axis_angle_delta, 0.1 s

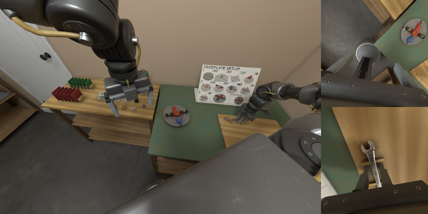R 293 -727 31, 3 -2 -100, -84 54 -3, 26. L 384 -45 389, 0 0 -100, 0 -100 0, 110. Base. Camera 121 -32 674, 60 -26 -76, -40 -92 0

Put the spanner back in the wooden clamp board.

right position: 0.0 0.0 0.5
left position: 0.0 0.0 0.0
base: 0.0 0.0 0.0
